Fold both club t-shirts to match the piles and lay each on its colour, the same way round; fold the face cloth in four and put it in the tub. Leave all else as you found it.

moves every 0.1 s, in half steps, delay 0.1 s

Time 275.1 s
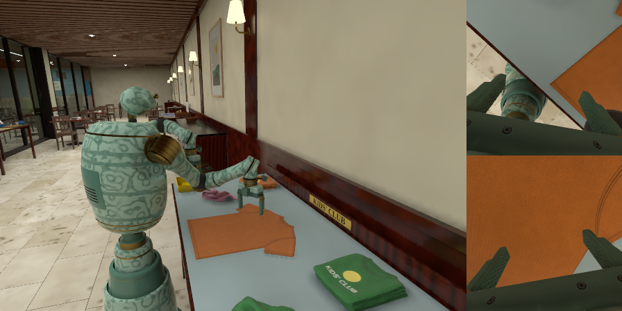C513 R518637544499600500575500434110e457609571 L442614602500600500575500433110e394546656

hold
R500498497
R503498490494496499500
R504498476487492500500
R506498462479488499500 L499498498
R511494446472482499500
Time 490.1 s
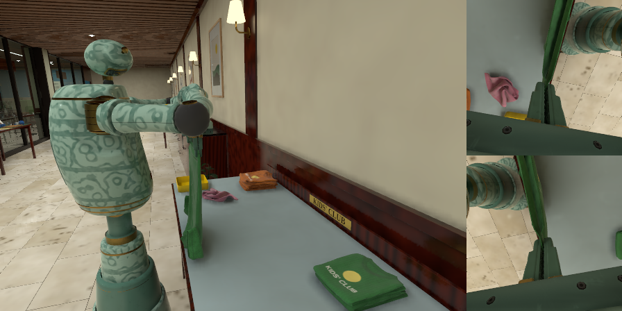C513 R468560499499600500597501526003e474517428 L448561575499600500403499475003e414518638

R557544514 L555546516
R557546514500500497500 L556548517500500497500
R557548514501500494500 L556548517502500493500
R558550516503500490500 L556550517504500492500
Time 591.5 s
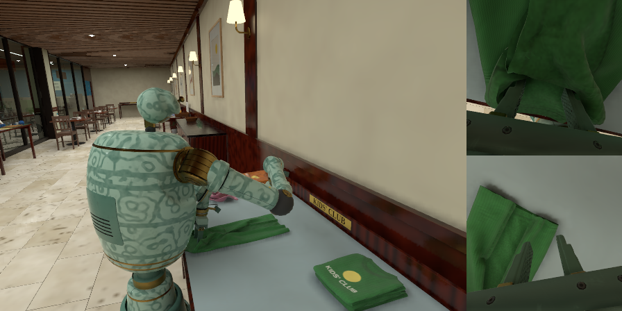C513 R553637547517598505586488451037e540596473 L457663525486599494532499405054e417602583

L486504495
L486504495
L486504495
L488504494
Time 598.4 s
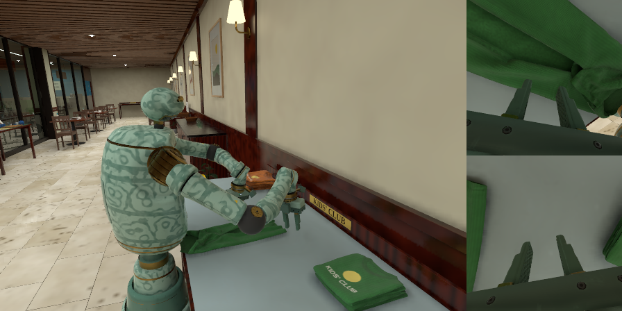C513 R558640507512599500581490442037e512599447 L500643547486599504420491441037e473580608

R490508546498464504500 L547506537498510494500
R490508546498464504500 L549506538498510494500
R490508546498464504500 L548506539498510494500
R491510547498464504500 L548506539498510494500
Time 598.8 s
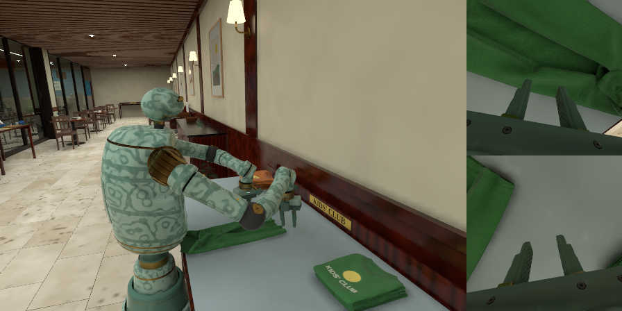C513 R556642517509600501593492465037e513600455 L510644555490599503415493448037e471582610

R490510546498464504500 L548506539498510494500
R491508545498464504500 L548506536498510494500
R490506543498466504500 L545506536499508496500
R490506543500468503500 L542504535499508496500
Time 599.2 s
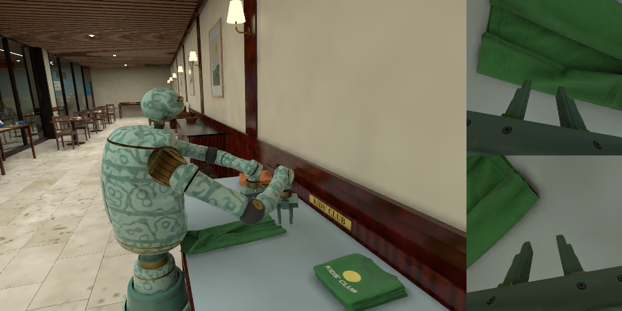C513 R555645527505600501599495491037e514600464 L520646563493600502411495454037e470584610

R491508540500470503500 L540504532498508494500
R491508537498470501500 L539504531498508494500
R493506533497472502500 L536504528499508496500
R493506533498474504500 L536504528501508494500
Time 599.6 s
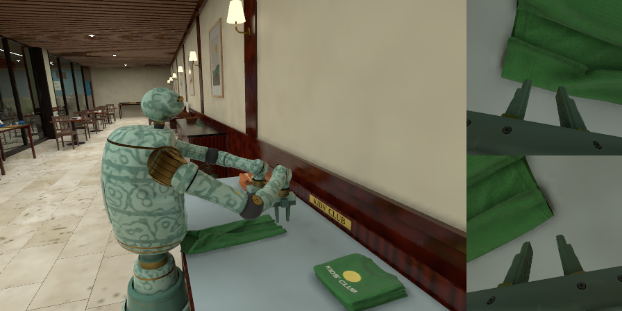C513 R553647535503600501599497514037e513599473 L529647570496600501409497459037e470585609

R493504530500478503500 L531504524499506496500
R494504528500480500500 L527502522499506496500
R496502524500482500500 L523502520499506496500
R496502518498484501500 L521502517
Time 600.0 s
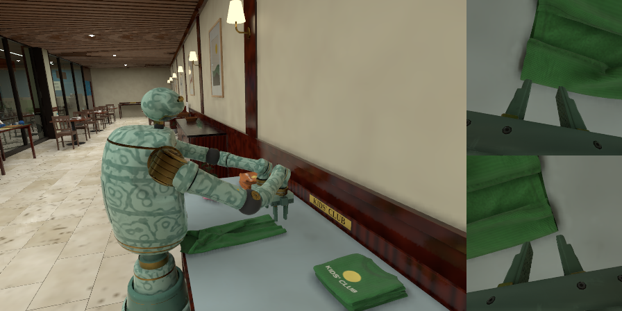C513 R552648541501600500595499530037e512598480 L536648575499600500407499464037e471585607

R497502510 L512500509
hold
hold
hold
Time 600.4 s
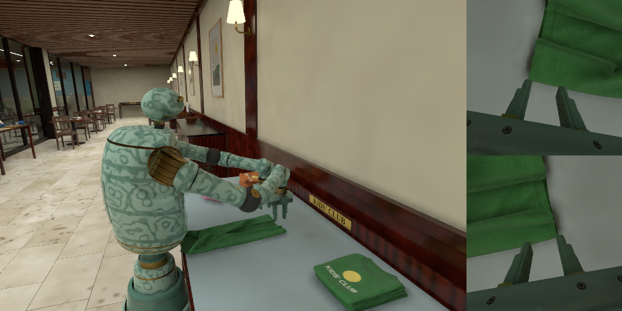C513 R551648543500600500594500535037e512597483 L538648576500600500406500465037e472585606

R500510503501500502500 L504510499500502500500
R502522503500500503500 L509520495498504501500
R505532504498500504500 L510530493498506504500
R505538504499500506500 L511534494498506504500
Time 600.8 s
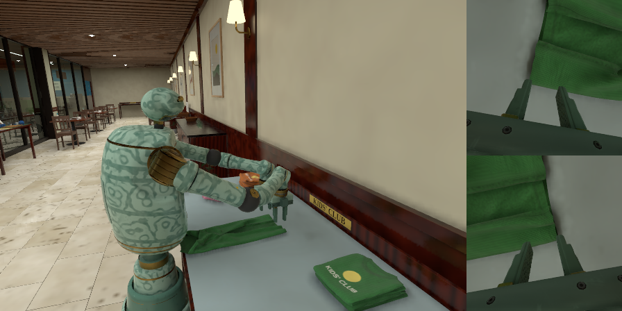C513 R552651544499600499594501535037e512597484 L539651576499600499406499466037e472586603

R504540505499500506500 L510536497498504504500
R502538503498500504500 L510534497498504504500
R502532503498500504500 L509530498500504503500
R501528502 L504524499500502503500
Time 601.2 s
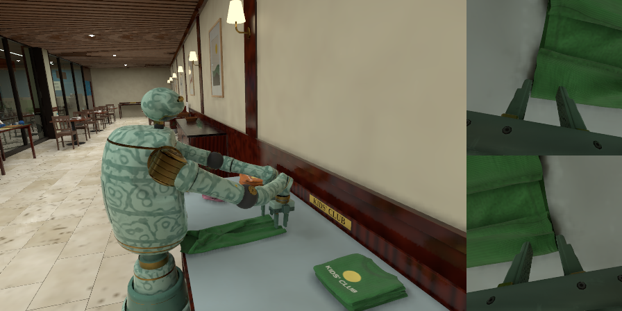C513 R553660545494600498594506535037e510597490 L542659575495600498405495470037e475588594

L502514499
R498504501500500500500 L500504500
hold
hold
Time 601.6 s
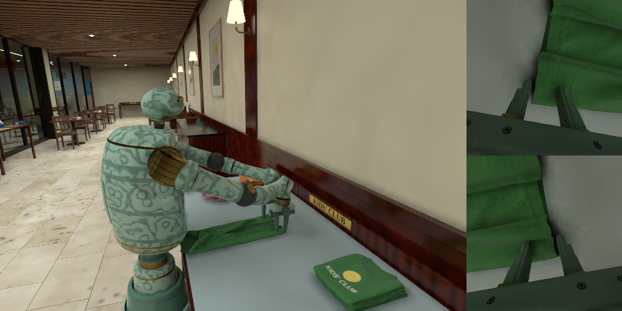C513 R553663545493600498594507535037e509596493 L542662575494600497405493470037e476588588

hold
hold
R499502498 L497502500
R499506498 L497506500
R499508498 L500508500
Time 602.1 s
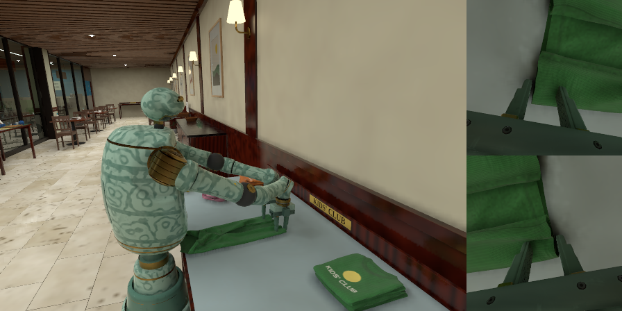C513 R553663545493600498594507535037e509596493 L542662575494600498405494470037e476588588

R500506500 L500506500
R500506500 L499504498
R497506500 L497506500
R497506500 L499508498
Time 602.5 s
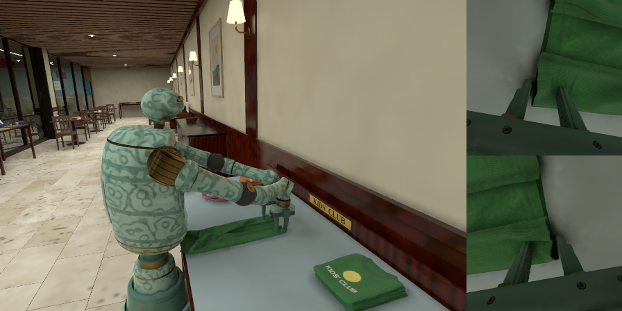C513 R553664545493600498594507535037e508595494 L542663575494600498405494470037e476588587

L500508500
hold
hold
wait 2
R497506500500500500492 L499506498500500500495
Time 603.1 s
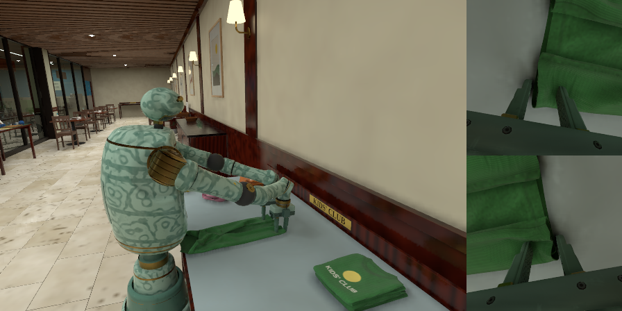C513 R553664545493600498594507535036e508595494 L542664575494600497405493470037e477588586

R496506498 L496506498
R496506498500500500490 L496506498502500499494
R496506498 L494506499502500499492
R496506498500500500494 L494506499500500500490
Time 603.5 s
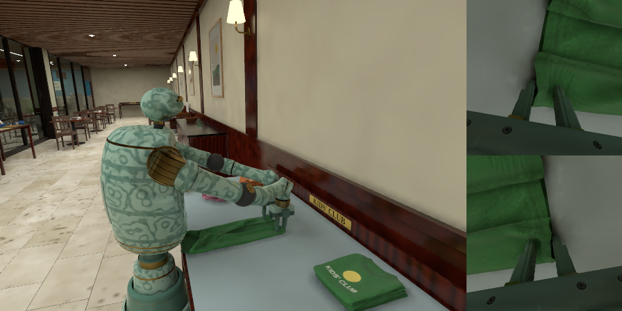C513 R552664545493600498593507535025e508596493 L541663575494600498405493471027e476589587

R495506496 L494508499500500500495
R495508496500500500494 L497508500500500500497
R493506498 L494506499
R495508496500500500495 L494506499500500500493
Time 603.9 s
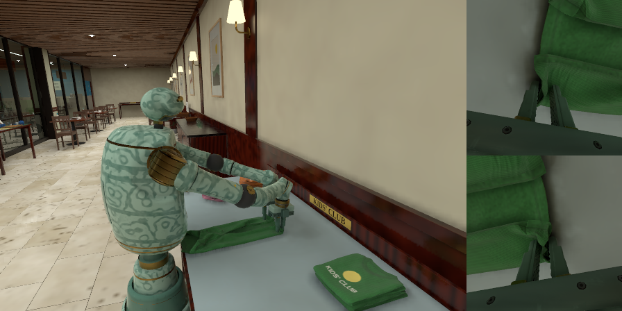C513 R551664544493600498593507535014e508597492 L541663574494600498405493471016e475589589

R495508496 L494506499
R495506496500500500496 L494508499500500500496
R494506495 L493506500
R495508496 L493506500
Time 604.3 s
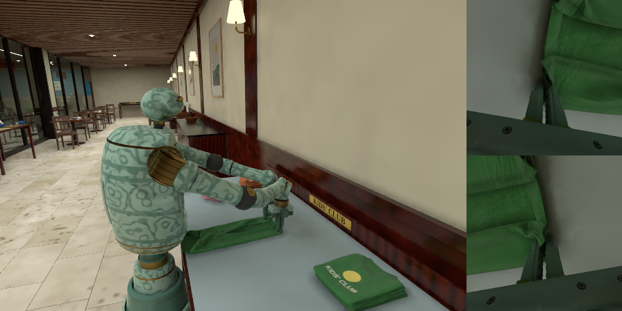C513 R550664544493600498593507535006e508598490 L540663574494600498405494471005e475590591

R495506496 L493508500
R493506498 L494506499
hold
R496508498 L496508501
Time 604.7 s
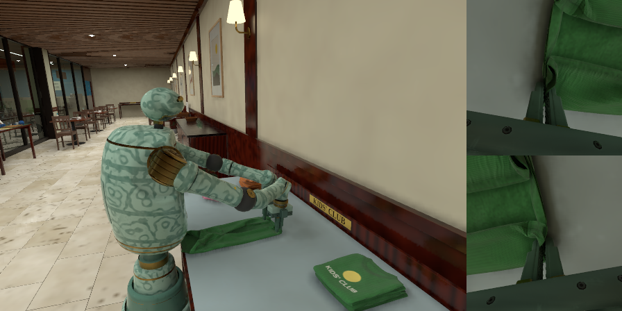C513 R550664544493600498593507535006e508599489 L539663574494600498405494471005e474590593

hold
hold
hold
R495494496499500498500 L494494499500496500500
R491480495 L490480497502494499500
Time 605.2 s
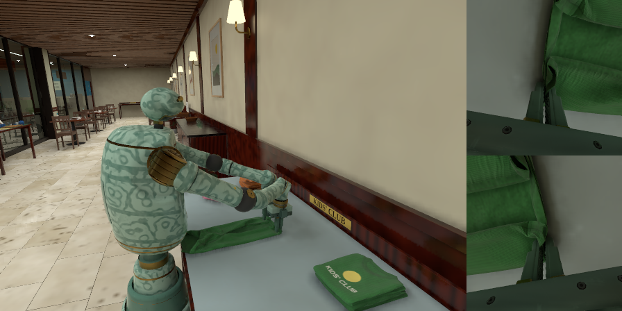C513 R550664544494600498593507535006e508599489 L539663574494600498405494471005e474590593

R488466494501502494490 L489466496502494496500
R485456494501502494500 L486456495501494494500
R481450492501502494500 L481448492502494493500
R478446491502500493500 L478446491502496493500
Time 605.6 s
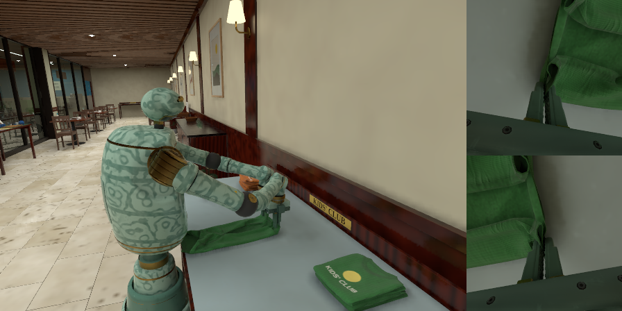C513 R547656543497600499594503534005e509601483 L536656573498600499406497466005e472590601

R474444490502498493500 L474444490502500493500
R470442488502498493500 L470442488504500495500
R467442487502500493500 L466440486504498495500
R465440487504500495500 L462440484502498493500
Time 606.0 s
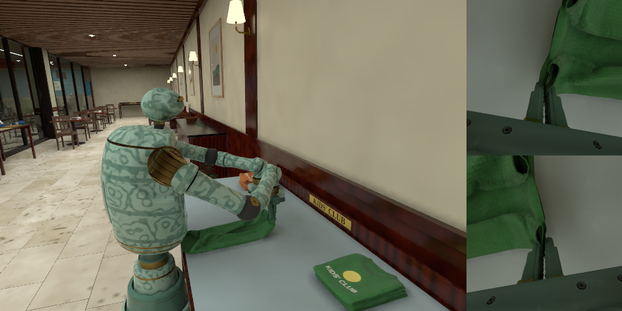C513 R542645540503600501594497535005e511602475 L531644571503600502406504465005e469586610

R462444484502498496500 L459444483501500494500
R459448483502498496500 L459448483502500496500
R461452485502500496500 L461452482502498496500
R461458485500500497500 L460458481
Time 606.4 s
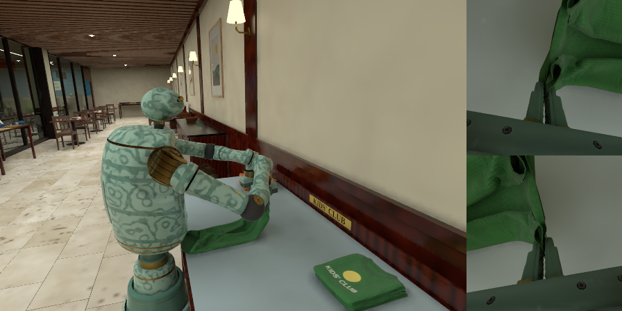C513 R534633537508600503593492535005e514598468 L522632568508600503407509465005e467580617

R462464484 L459464483
R463470485500498500500 L463468485500500500500
R467474487 L469474486
R474480490 L473480488500498500500
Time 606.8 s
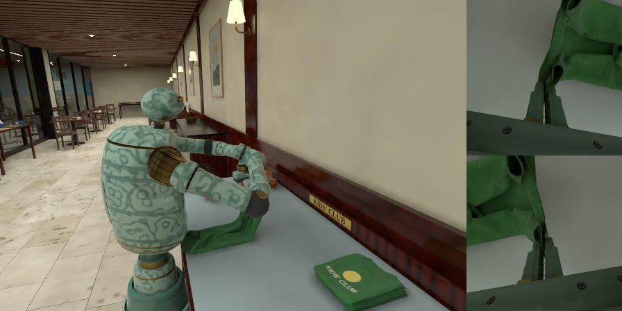C513 R526626534509599504593490536005e517593463 L514625564510599503407510464005e466575621

R484488495500500500500 L484490492
hold
hold
hold
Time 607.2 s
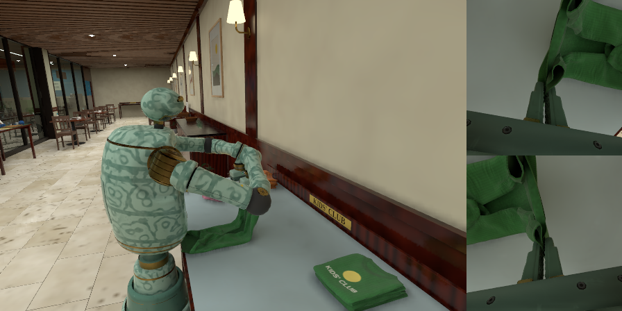C513 R523624533509599504593490536005e519590462 L512623563509599504408510463005e466573622

R499500498
hold
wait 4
B495500500
B484500500
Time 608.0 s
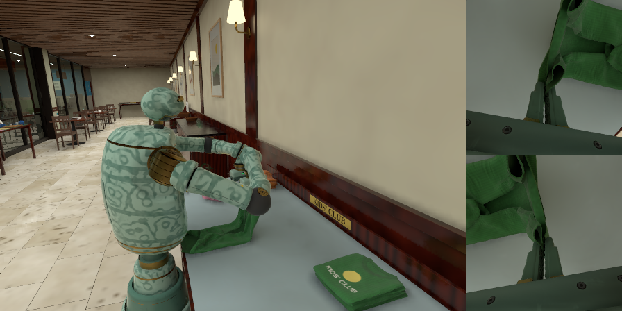C513 R523624533509600504593490536005e519590461 L512623563509600504407510463005e466573622

B469499500
B456498500
L493494498 B446498500
L497498500502500499500 B440499500
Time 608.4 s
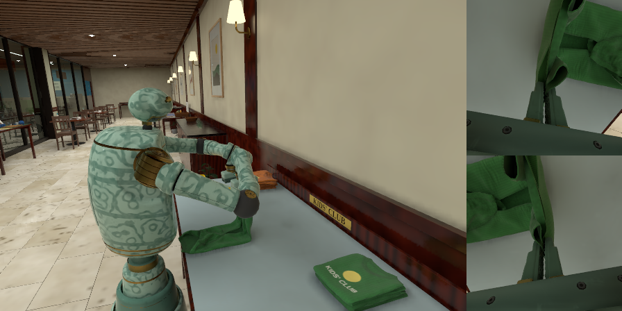C513 R510624527509600504593490536005e508590457 L499623558509600503407510463005e456573617

B439499500
L497498500 B442498501
B448498501
B458499500
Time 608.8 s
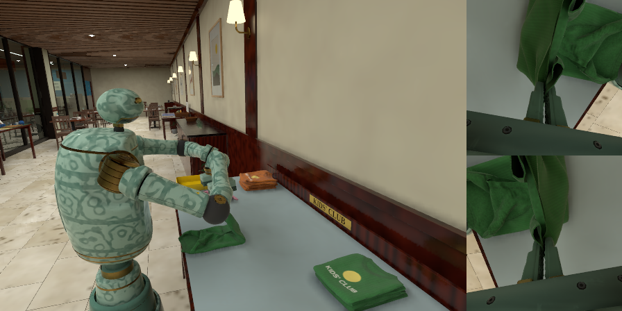C513 R487624518510599504593490536005e485590448 L475623548510599504408510463005e432572608

B472499499
B487499500
hold
hold
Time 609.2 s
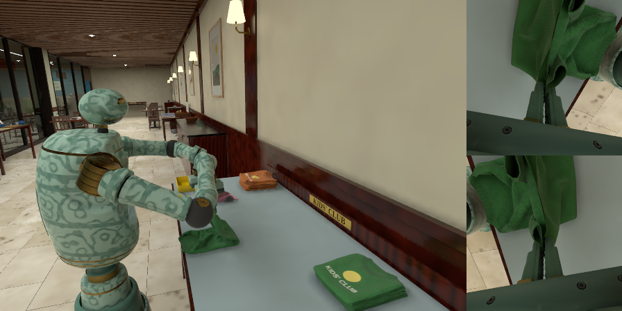C513 R477624514510599504593490536005e473590443 L465623544510599504408511463005e420572603

hold
hold
hold
hold
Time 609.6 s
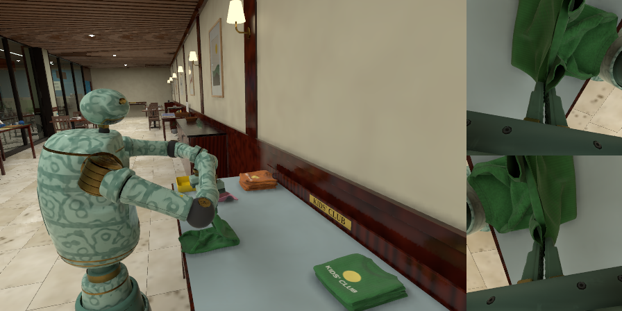C513 R478624514509599504593490536005e473590443 L466623544510599504408510463005e421572603

hold
hold
hold
R490506497500500497500 L489506496500500497500
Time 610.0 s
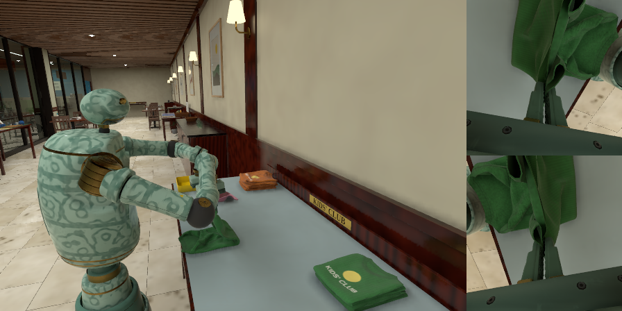C513 R478624514509599504593490536005e473590443 L466623544509599504408510463005e421572603

R481512495502500496500 L481514492
R473518491504500495500 L471520489502500496500
R471522489504498495500 L469522489502498493500
R467530487502498493500 L465528487502498493500
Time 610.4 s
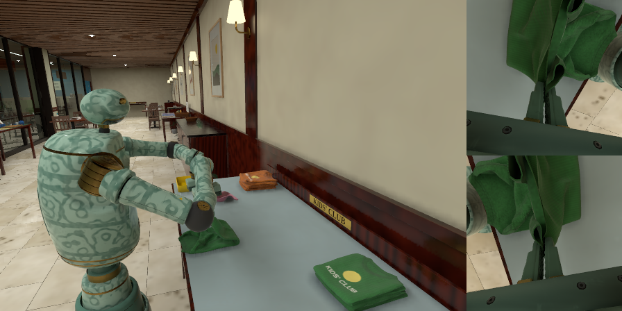C513 R474627513512599505592487536005e472592441 L462626543512599505408513463005e420574604

R463532488501498492500 L462534484502498493500
R462538487503500490500 L461538482504500492500
R462540487504500489500e471546482 L459540483504500489500
R462544484504498489500 L461542485504500489500
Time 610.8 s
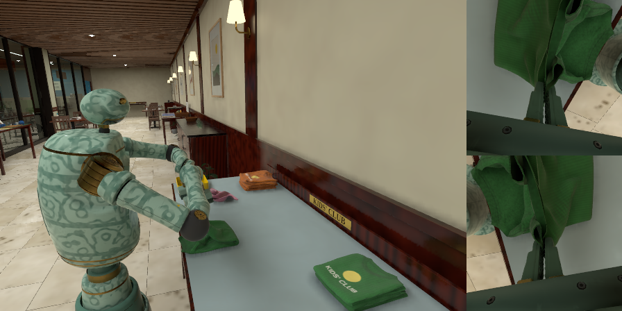C513 R466635510518598507591480537005e469598438 L454634540518598507409519463005e418578604

R463544485504498489500 L463544485504498489500
R467544487504500489500 L466544486505498491500
R470544488504500492500 L470544488504500492500
R477540490504500492500 L474540490504500492500
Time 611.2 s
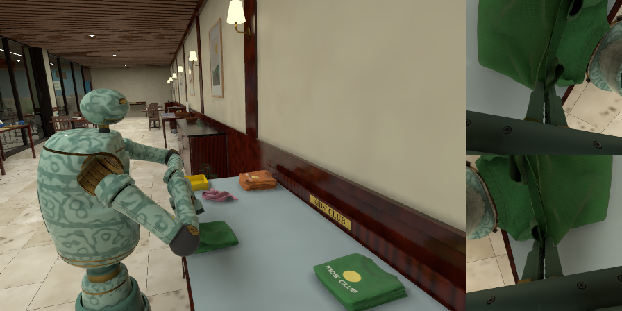C513 R459644508526596511589472537005e462608434 L447643537525596511411528463005e417585602

R481538492504500492500 L478538491504500492500e488538491
R485532494502500493500 L482534493502500493500
R486526495502500493500 L488528497501500494500
R492514496 L493514498
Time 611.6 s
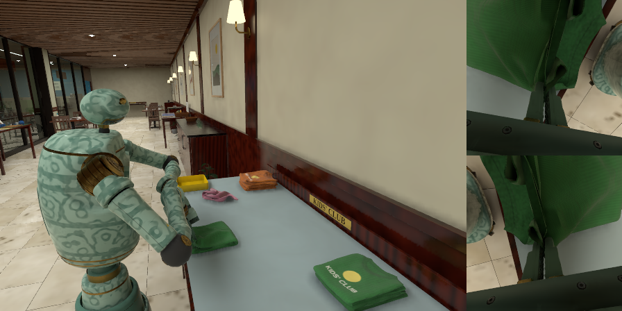C513 R455652506531594512587467536005e456614430 L443651535531594513413533463005e415592600

L497504500502500499500
R500500500
hold
hold
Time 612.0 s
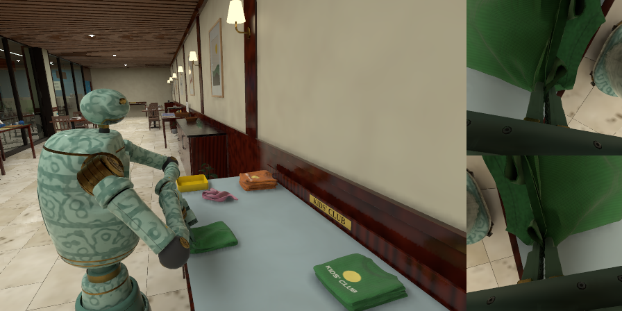C513 R455653506532594513587466536005e454615429 L442652535532594513413534464005e414594600

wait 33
R497502500502498496500 L499502498502500496500
R496506498502498493500 L499504498502500493500
R496508498504500489500 L496508498504502489500
R496508498506500488500 L494508499506502488500
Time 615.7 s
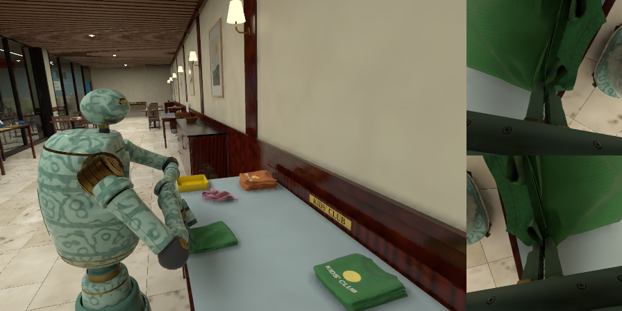C513 R454654506534593514586463536005e454615429 L443653535534593514414537464005e414594599

R496508498504500489500 L495508496506500488500
R497506500504500492500 L498504497503500490500
R497502500504500495500 L499502498501500494500
hold
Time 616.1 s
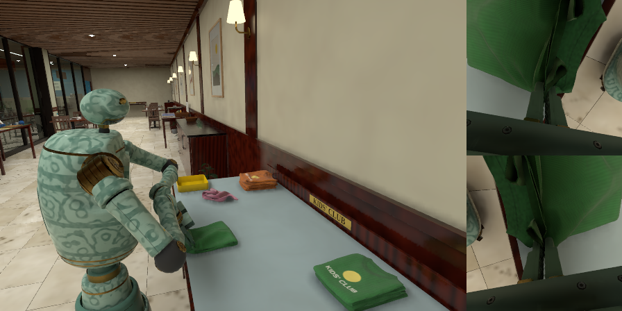C513 R454655505541590517583456535004e452617427 L442654534541590517417544466005e414597597

hold
R500500500
R500500500500500500515 L497500500500500500515
R494500499497500502500 L492502499500500503500
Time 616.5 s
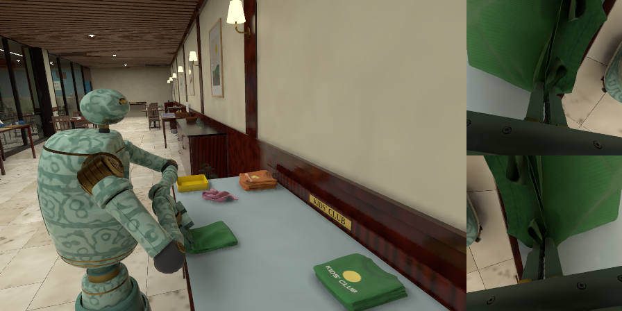C513 R454656505541589518582455535004e451617427 L442654534542589517418545466005e414597597

R489500496496500505500 L485502497499500506500
R484502492496500508500 L480502493499500508500
R479502489495500509500 L475502491496500511500
R474502490494500512500 L477502490494500512500
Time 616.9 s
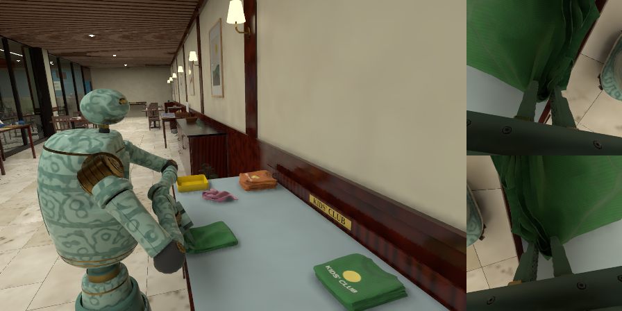C513 R452656504538591516584458535019e451617427 L439655534539591516416542465020e414597597

R475500491495500514500 L478500491494500512500
R485498494495500514500 L485496494495500514500
R492492496494502515503 L494492495494500515503
R497476500492500516500 L499478498492498516500
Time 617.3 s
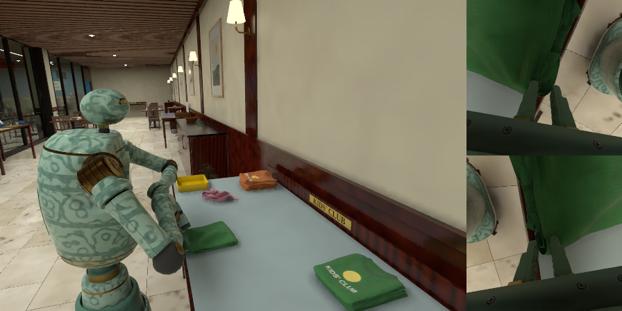C513 R447656503530595512587468537019e451618427 L435655532530594513413533464020e414597598

R501460502492500516500e526482520 L503460500493500518500
R504450502493500518500 L504450502492500519500
R505448504492500519505 L507448502492500519504
R508460504492500516500 L508458504494500515500
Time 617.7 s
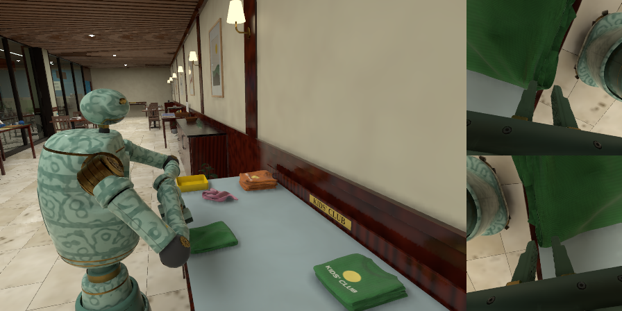C513 R448649503518598507590480538022e456614431 L435648532518598508409519463023e416591600

R511472504494500512500 L511470504494500512503
R516480505497500510500 L516480505497500510500
R522484509498500507504 L525486509498500507500
R533488513496500505500e507492512 L533488513496500505500
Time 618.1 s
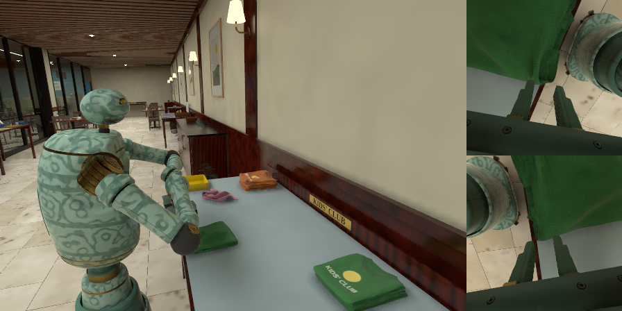C513 R450642504509600503592491539027e463606434 L437641533508600504408509462030e417585602

R538490516496500505500 L536490518498500504504
R542492518499500506500 L542492518498498504500
R545494519498500504504 L545494519498498504500
R546494517498500504500 L546494520498500504500
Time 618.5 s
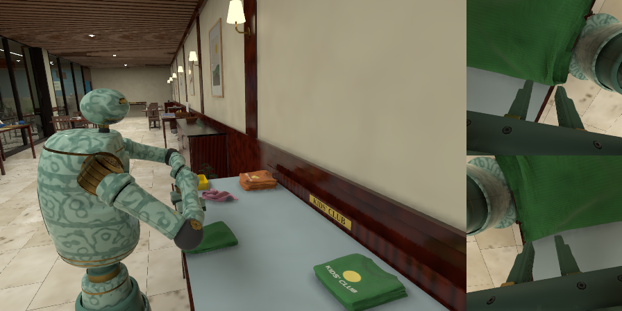C513 R458640507504600501592496539031e464605437 L445639536504600502408505462034e417583603

R545494519 L544496521500500503503
R542496518500500503500e502502519 L545496519500500503500e504504495
R541498517e500502520 L541496517
R537498515e500500520 L537498515498500501500
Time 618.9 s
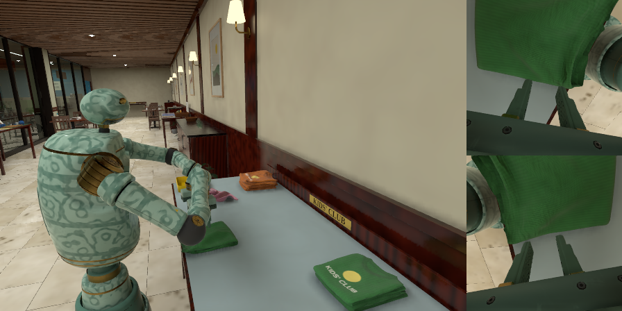C513 R467639511501600500592499539035e466603441 L455638540501600501408502461037e417583603

R530498512500500500503e501498517 L530498512
R518498507e500500510 L515500506
R507498502500500500500 L504500502500500500500
hold
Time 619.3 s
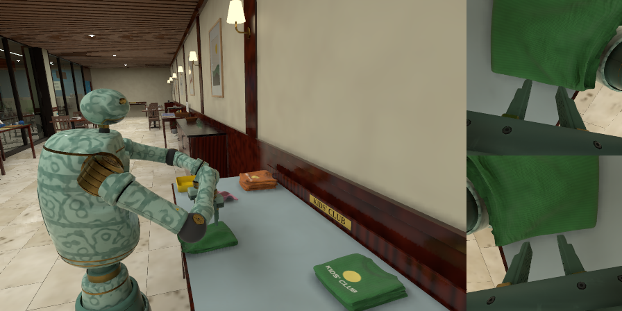C513 R474639513500600500592500539038e466603444 L461638543500600500408500462037e418583602

hold
hold
hold
R514500505500502500500 L513500507
R527502509500502503500 L528500514500500503500
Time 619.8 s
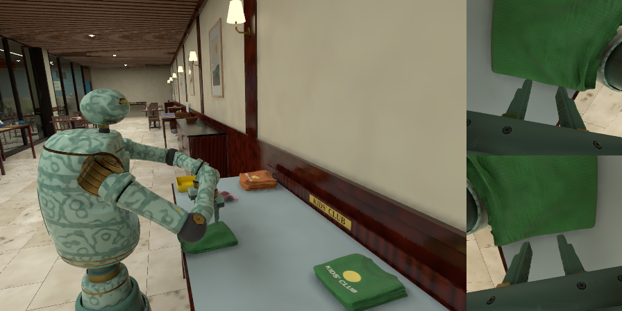C513 R474639513500600500592500539038e466603444 L461638543500600500408500462037e418583602

R540504512498502504500 L540504519498500504500
R545506516498502504500 L544508521498500504500
R548510516500504503500 L547512522498498504500
R548516516500504503500e491508535 L547516522498498504500
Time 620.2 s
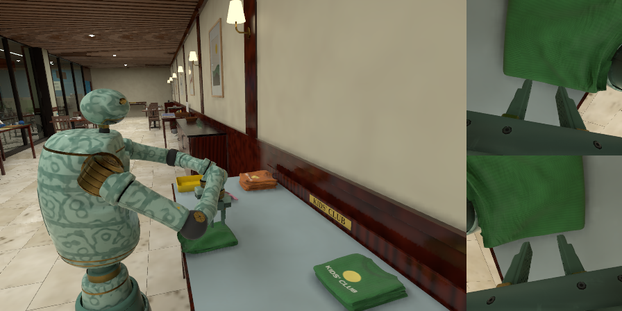C513 R482640516497600498593503537038e466602449 L469639547497600499408497461037e420583599

R547522515499504506500e489508539 L544522521498498504500
R542528515499504506500 L541528521498498504500
R535530513498504504500 L535532519498500504500
R527534509498504504500 L528534514498500504500
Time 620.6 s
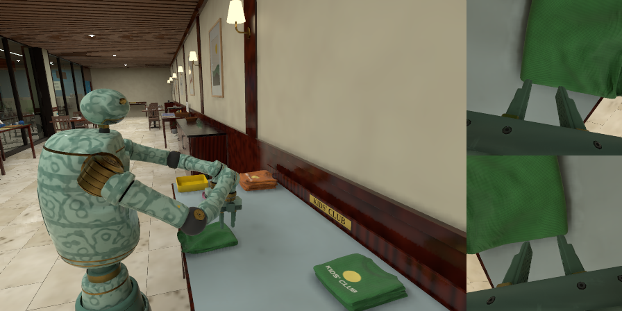C513 R492645519493600498594507535038e465603456 L479644551493600497409493460037e422585594

R522542509498502504500 L521540511498500504500
R515550506498500504500 L516546508498500504500
R508550504 L506546505
R503544500500500500500 L501544502
